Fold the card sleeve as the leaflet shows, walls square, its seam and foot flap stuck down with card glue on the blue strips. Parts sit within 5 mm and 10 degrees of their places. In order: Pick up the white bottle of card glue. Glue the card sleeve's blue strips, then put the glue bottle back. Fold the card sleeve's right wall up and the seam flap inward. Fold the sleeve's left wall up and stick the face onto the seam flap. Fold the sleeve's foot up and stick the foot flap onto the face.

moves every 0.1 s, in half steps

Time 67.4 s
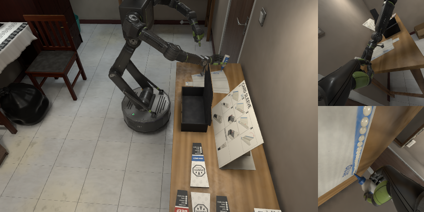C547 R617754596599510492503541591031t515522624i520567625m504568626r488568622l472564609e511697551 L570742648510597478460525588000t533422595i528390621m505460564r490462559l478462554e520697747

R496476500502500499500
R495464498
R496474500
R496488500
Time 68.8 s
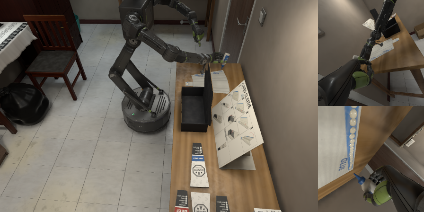C547 R617749596599509492503541591031t516522624i522567625m504568625r487568621l472564609e509697548 L570742648510597478460525588000t533422595i528390621m505460564r490462559l478462554e520697747

R488492499508502503500 L498498501
R475486500523506510500 L498500505
R459480499541512517500 L498502510
R447472498556516520500e453528457 L497504511
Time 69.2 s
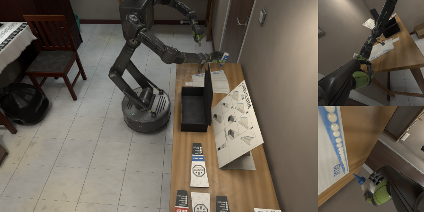C547 R613747595598518490505525597031t515522624i522567625m504568626r488569621l472564609e505699543 L570742649510597477460525588000t533422595i528390621m505460564r490462559l478462554e519697748

R440468498561518522500e453516453 L497504511
R437464497562518524500e457500453 L499504512502502499500
R437466492563518526500e456498455 L500504513
R438468490565520525500 L499504516
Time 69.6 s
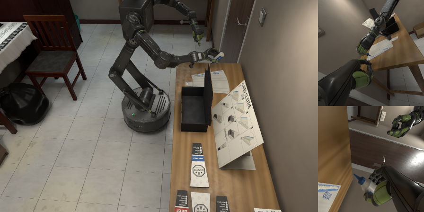C547 R599742594591540491518481597031t515522624i522567625m504568626r488569621l472564609e495700532 L570744652510597478461524589000t533422595i528390621m505460564r490462559l478462554e518696749

R437468488564522523500 L498506517501500502500
R435468484564522523500 L499506519501502502500
R437470479562522524500t501518496i499490498m500495498 L499506519
R438472476562522524500e439508469 L499506516
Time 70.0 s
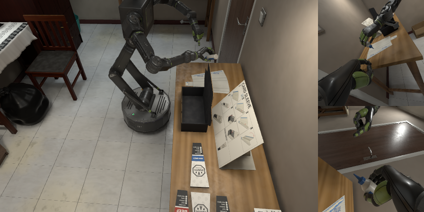C547 R585737591582558500539445573031t515522624i522567625m504568626r488569621l472564609e482702524 L570745656509597478462524589000t533422595i528390621m505460564r490462559l478462554e516695751

R437472474563524521500 L500506518502500499500
R436474473563524521500 L500506518502502499500
R434474469562524519500 L499506519
R435476466561526518500e427504482 L499506519
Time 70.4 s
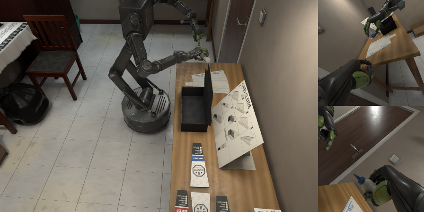C547 R571732586573566517559426533031t515522624i521568626m504568625r488569621l472564609e467704519 L571747660509597479463523590000t533422595i528390621m505460564r490462559l478462554e515694753

R435478462561528518500e430496483 L500506518
R435478457563530517500e428492484 L500508518500502500500
R434480451562530515500e426486484 L500508518
R432482448563532512500e426476484 L500506518
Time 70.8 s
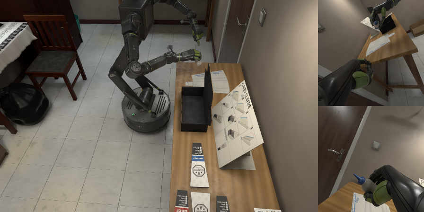C547 R557728577571563532570430484031t515522624i521567626m504568625r488569621l472564609e451702515 L571749664509597479463523590000t533422595i528390621m505460564r490462559l478462554e513693754

R431484441562532510500e430464483 L499506519503500501500
R430484435561534509500e434450483 L499506519503502501500
R430486426559536505500e442436481 L500506518
R432488418557536502500 L501506520
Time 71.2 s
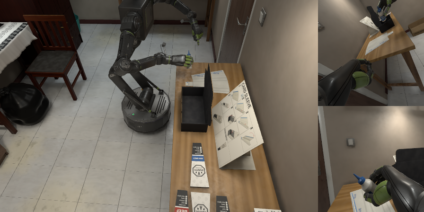C547 R542724564577550540563452439031t515522624i521567626m504568625r488569621l472564609e436691511 L571751668508598480464522591000t533422595i528390621m505460564r490462559l478462554e512692756

R446492431547530500500e460440489 L499506516
R467494459527518499500t502518496e464476501 L498502510
R483498475513510500500e460506510 L498500505
R487500480511508499500e453524518 L500500504
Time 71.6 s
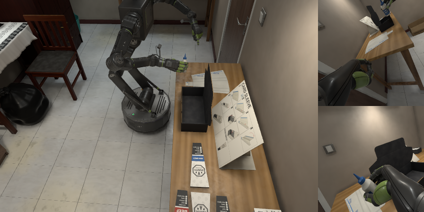C547 R535722553583540539553469421031t515522624i521568626m504568625r488569621l472564609e428684511 L571752670508598480464522591000t533422595i528390621m505460564r490462559l478462554e511692756

R485498476508508498500e447526523 L500500504
R483498475508508498500e451522523 L498500505
R483496475508508498500e457514521 L497500504500502500500
R484496479508508498500e463514520 L498500505
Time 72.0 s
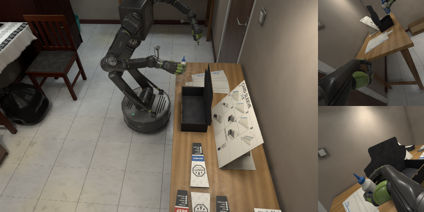C547 R532722548585536537548474416031t515522624i521568626m504568625r488569621l472564609e418689515 L571752671508598480465522591000t533422595i528390621m505460564r490462559l478462554e511692756

R487496480508508498500e466514520 L500500504
R482498471512510498500e452524534 L498500505
R468498440522516495500e418542568 L500502509
R456498412529522491500e403554594 L499504512502500499500
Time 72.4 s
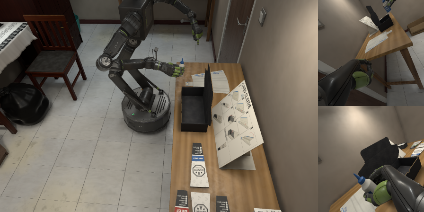C547 R528722540589531534540483410031t516522624i521568626m504568625r488569621l472564609e406694524 L572753672508598480465522591000t533422595i528390621m505460564r490462559l478462554e510691757

R451500399528522490500e419554599 L498504513
R458500402524520490500e449550583 L498504513
R470502417519514492500e473540560 L502504512500502500500
R482500440512510493500e490528537 L503502510
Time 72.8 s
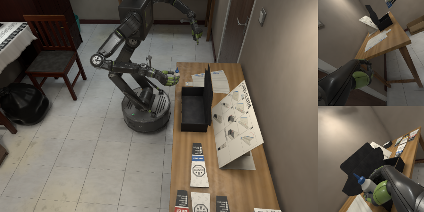C547 R519722520595519526527498404031t516522624i521568626m504568625r488569621l472564609e393704541 L571754675508598481466521592000t533422595i528390621m505460564r490462559l478462554e510691757

R490498469e498514517
Re500504504
R500500500 L498500501
hold
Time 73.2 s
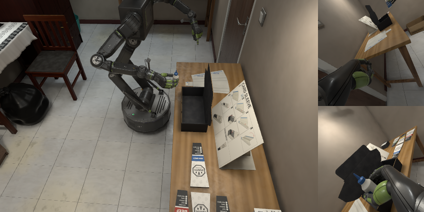C547 R518722516595517524525500403031t516522624i521568626m504568625r488569621l472564609e393706544 L572754676508598480466521592000t533422595i528390621m505460564r490462559l478462554e509691758

B500499500
R500498500 B501495501
B501488503
B502480504
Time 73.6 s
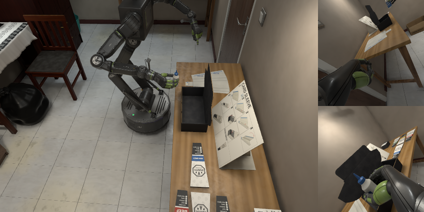C547 R518721514595517525525499403031t516522624i521568626m504568625r488569621l472564609e393706541 L571755675508598480466521591000t533422595i528390621m505460564r490462559l478462554e509691756

B503472505
B504465507
B504459508
B505453509
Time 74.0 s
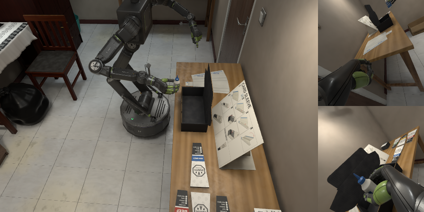C547 R519722501595517526527499404031t516522624i521568626m504568625r488569621l472564609e393706526 L569755662508598481464521591000t533422595i528390621m505460564r490462559l478462554e505691742

B506448510
B507443512
B507439513
B507437513
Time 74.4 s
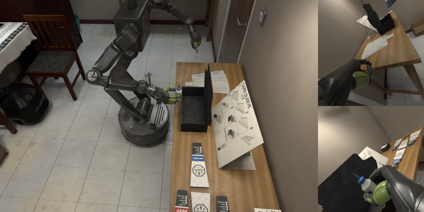C547 R521722479594517530530499405031t516522624i521568626m504568625r488569621l472564609e394706500 L565755642509598481461521589000t533422595i528390621m505460564r490462559l478462554e498691720

Ri499489497r500500501 B507435513
B507434513
B507433513
Rr500498500 B508435513
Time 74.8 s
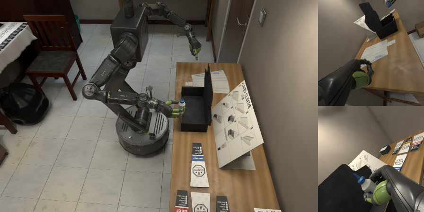C547 R524722453593517533534499406031t515522624i520568625m504568625r488569622l472564609e396706469 L562755618510598481457521588000t533422595i528390621m505460564r490462559l478462554e492691693

B508437513
B507440512
B506443511
Rr500497499 B506447510
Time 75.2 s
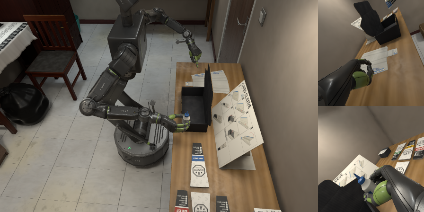C547 R528722429591517537537500407031t516522624i520568625m504568625r488568622l472564609e400706441 L560754595510598482454521586000t533422595i528390621m505460564r490462559l478462554e487691668

B505452510
B505458509
B504464507
Rr500499500 B503471505
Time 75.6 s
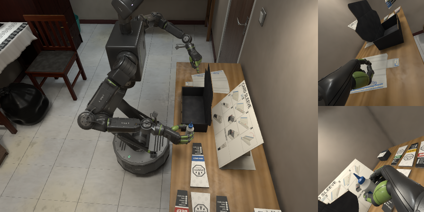C547 R531722414591517539540500408031t516522624i520568625m504568625r488568622l472564609e403706421 L558754581511598482452521585000t533422595i528390621m505460564r490462559l478462554e484691651

B502479504
B501486503
B501493502
hold
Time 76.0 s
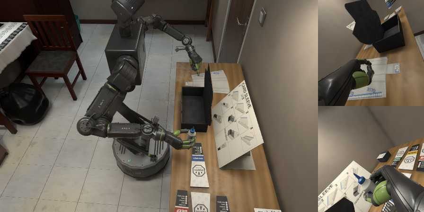C547 R532722407590517540541500409031t516522624i520568625m504568625r488568622l472564609e404706413 L558754574511598482451521585000t533422595i528390621m505460564r490462559l478462554e483691644

hold
hold
hold
hold
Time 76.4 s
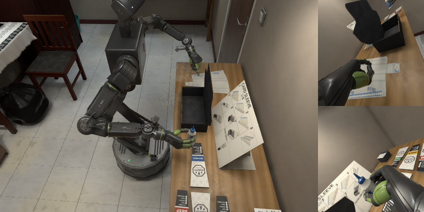C547 R533722407590517540541499409031t516522624i520568625m504568625r488568622l472564609e404706414 L558755575511598482451521585000t533422595i528390621m505460564r490462559l478462554e483691644

R513508475500504500500
R526516452500510500500e529530499
R540524430500514500500e544544500
R549530417501516502500e556546499
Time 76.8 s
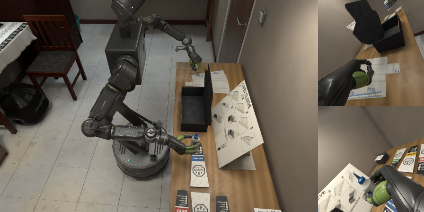C547 R538725398592517534535499406031t516522624i520568625m504568625r488568622l472564609e410712413 L558755574511598482451521585000t533422595i528390621m505460564r490462559l478462554e483691644

R551532412501518502500e566546497
R551532412501518502500e570542496
R554532421501516502500e573534493
R558528433499514503500e577526492
